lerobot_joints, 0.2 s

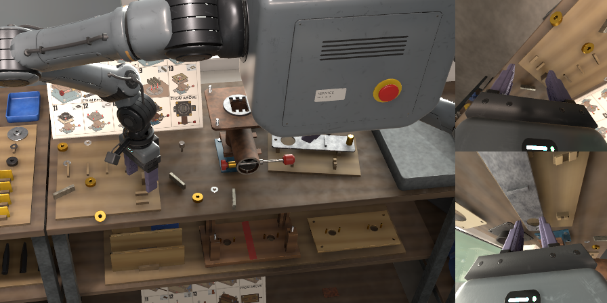R joints -2 24 -28 94 -37 -45 -3, 402 -122 874, 31 32 -89, -92 32 -21, 34. L joints 43 69 -95 114 -47 -33 66, 252 338 912, 1 0 -100, 83 55 0, 65. Torso joints 633. Base. Camera -872 362 2075, 71 -15 -69, -17 -99 4
{"right_j1.pos": -2.2, "right_j2.pos": 24.4, "right_j3.pos": -27.9, "right_j4.pos": 94.4, "right_j5.pos": -36.7, "right_j6.pos": -45.4, "right_j7.pos": -3.1, "right_grip.pos": 36, "left_j1.pos": 43.1, "left_j2.pos": 69.2, "left_j3.pos": -95.2, "left_j4.pos": 114.3, "left_j5.pos": -47.1, "left_j6.pos": -32.9, "left_j7.pos": 66.2, "left_grip.pos": 69, "t1.pos": 632.9, "forward.pos": 0.0, "left.pos": 0.0, "turn_left.pos": 0.0}

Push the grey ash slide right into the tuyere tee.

{"right_j1.pos": 5.2, "right_j2.pos": 29.9, "right_j3.pos": -32.6, "right_j4.pos": 87.9, "right_j5.pos": -46.2, "right_j6.pos": -32.7, "right_j7.pos": 4.1, "right_grip.pos": 36, "left_j1.pos": 43.1, "left_j2.pos": 69.2, "left_j3.pos": -95.2, "left_j4.pos": 114.3, "left_j5.pos": -47.1, "left_j6.pos": -32.9, "left_j7.pos": 66.2, "left_grip.pos": 69, "t1.pos": 633.2, "forward.pos": 0.0, "left.pos": 0.1, "turn_left.pos": 0.0}
